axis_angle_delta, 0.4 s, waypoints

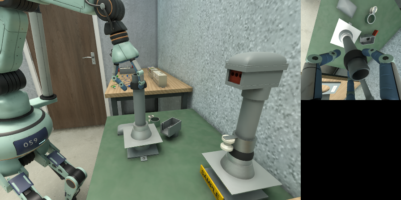R 559 139 291, 19 13 -97, 81 54 23, 62, tips 0 -37 146, 35 19 147, -35 19 147. Base. Camera 821 -310 418, -38 86 -35, 92 40 -2

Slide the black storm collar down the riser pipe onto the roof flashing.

position: -0.1 0.1 -4.6; rotation: 0.55 -0.83 0.03 15.9; gripper: 4.8; thumb: 0.0 -0.1 0.0; index: -4.2 -0.7 -1.7; middle: 4.3 -0.6 -1.7
base: 0.0 0.0 0.0
